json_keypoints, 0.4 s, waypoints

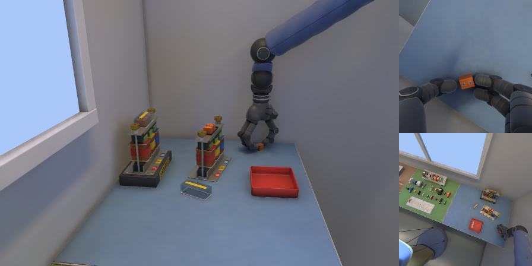R 584 -835 861, 0 0 -100, 78 63 0, 33, tips 0 -28 159, 15 27 160, -15 27 161. Base. Camera 562 317 1322, 20 -92 -34, -98 -21 -1
{"arm": {"points": [584.4, -835.9, 981.3, 563.3, -852.1, 861.4, 604.3, -818.7, 861.3], "thumb": [0.0, -28.2, 158.9], "index": [15.2, 26.8, 160.2], "middle": [-15.2, 27.5, 160.5]}, "base": [0.0, 0.0, 0.000]}

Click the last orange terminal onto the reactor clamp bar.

{"arm": {"points": [584.7, -836.2, 981.4, 570.8, -846.6, 861.5, 597.5, -824.9, 861.4], "thumb": [0.0, -16.2, 158.9], "index": [15.2, 14.8, 160.2], "middle": [-15.2, 14.5, 160.5]}, "base": [0.0, 0.1, 0.001]}
